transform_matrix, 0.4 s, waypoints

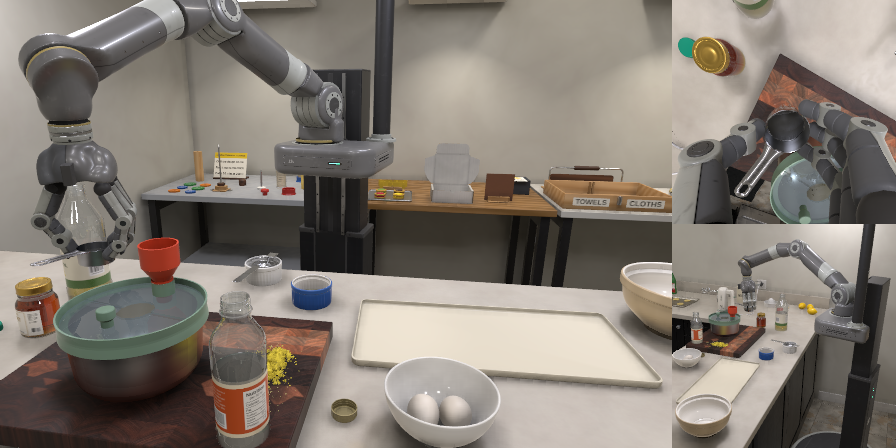R 736 -136 195, -8 -5 -100, -59 81 1, 52, tips 0 -35 175, 30 26 177, 0 40 179, -30 29 178. Base. Camera 1283 506 445, -90 -33 -28, -35 94 0
matrix: -0.806 -0.587 -0.081 0.736 -0.585 0.810 -0.049 -0.136 0.094 0.008 -0.996 0.195; gripper: 0.052; thumb: 0.000 -0.035 0.175; index: 0.030 0.026 0.177; middle: 0.000 0.040 0.179; ring: -0.030 0.029 0.178
base: 0.000 0.000 0.000

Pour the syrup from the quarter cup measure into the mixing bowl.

matrix: -0.708 -0.700 -0.094 0.735 -0.692 0.714 -0.102 -0.139 0.138 -0.007 -0.990 0.098; gripper: 0.037; thumb: 0.000 -0.021 0.172; index: 0.030 0.025 0.177; middle: 0.000 0.024 0.176; ring: -0.030 0.025 0.177
